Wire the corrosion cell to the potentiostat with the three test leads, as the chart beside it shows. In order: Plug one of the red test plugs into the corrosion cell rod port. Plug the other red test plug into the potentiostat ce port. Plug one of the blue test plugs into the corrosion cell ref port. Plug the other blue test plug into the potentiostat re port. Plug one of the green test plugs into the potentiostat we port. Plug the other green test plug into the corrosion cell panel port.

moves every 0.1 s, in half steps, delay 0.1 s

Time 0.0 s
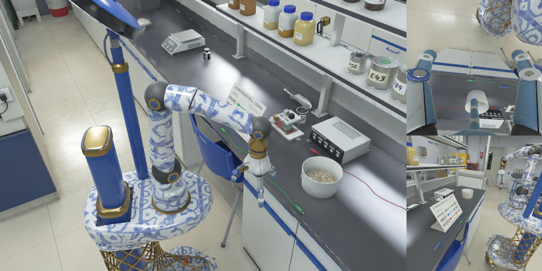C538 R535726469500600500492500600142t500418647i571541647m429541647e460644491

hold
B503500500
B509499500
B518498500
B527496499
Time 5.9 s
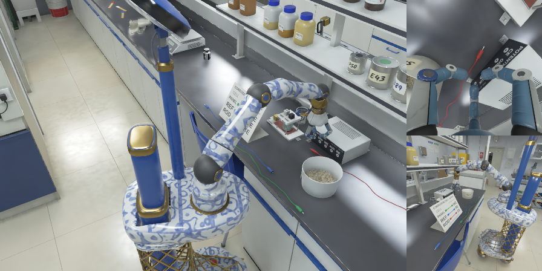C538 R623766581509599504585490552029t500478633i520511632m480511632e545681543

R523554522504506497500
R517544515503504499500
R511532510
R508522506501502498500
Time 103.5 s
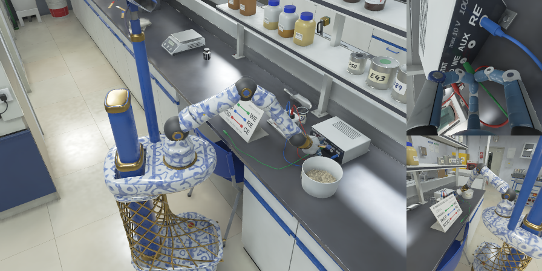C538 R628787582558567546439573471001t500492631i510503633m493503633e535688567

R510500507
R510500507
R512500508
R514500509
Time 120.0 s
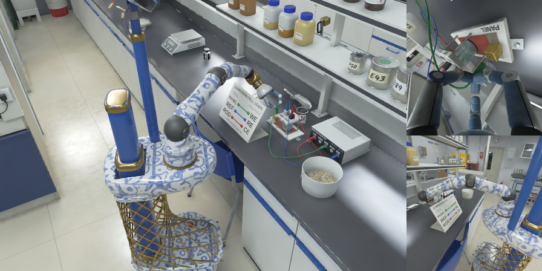C538 R590772653560559446551524582000t500491633i506502629m494506634e507705626

hold
R500502500502500501500
R501506503
R502508501502500501500
R500510500
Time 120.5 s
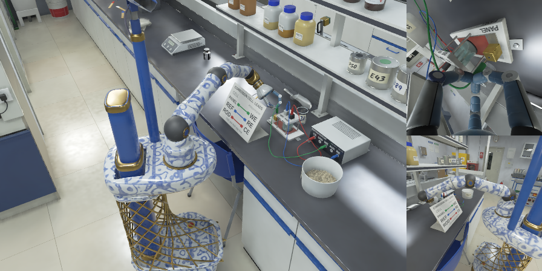C538 R590772653560559446551524582000t500491633i506502629m494506634e507706626

R500508500
R500508500
R501508498m513490489
R501510498
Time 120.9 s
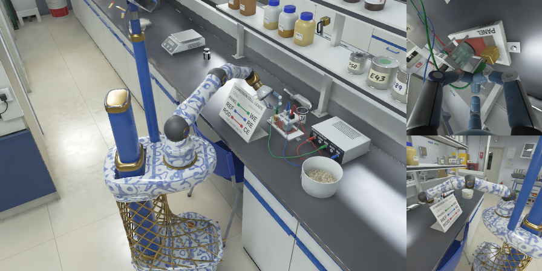C538 R590774653560559446551523583000t500491633i506502629m494506634e508707626

R500512500t500510493i491496494m514489487
R500514500t500511492i489495492m516488485
R501514498t500512491i488494491m517487484
R501516498
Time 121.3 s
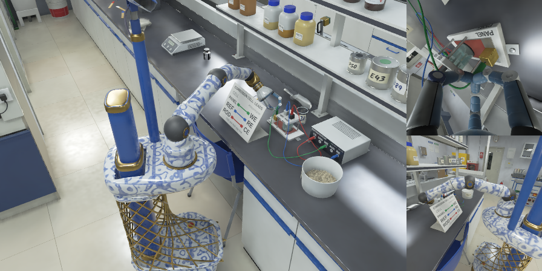C538 R590776653560559446551523583000t500491633i506502629m494506634e508708626

R501518498
R501520498
R501524498
R501520498
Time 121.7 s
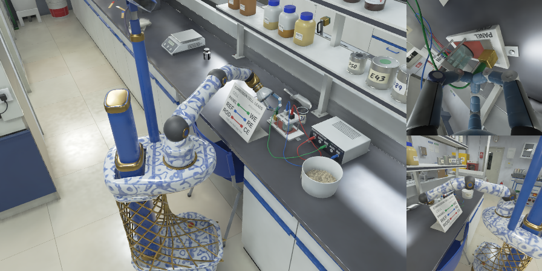C538 R590777653560559446551523583000t500490633i506502629m494506634e508708627

hold
hold
hold
R501512498
R501504498
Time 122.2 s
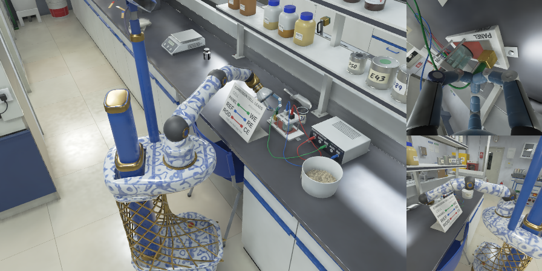C538 R590777653560559446551523583000t500490633i506502629m494506634e508709627

R501498498
R501494498
Rt500511492i490496493m515488486
R501494498500500500500t500510493i491496494m514489487
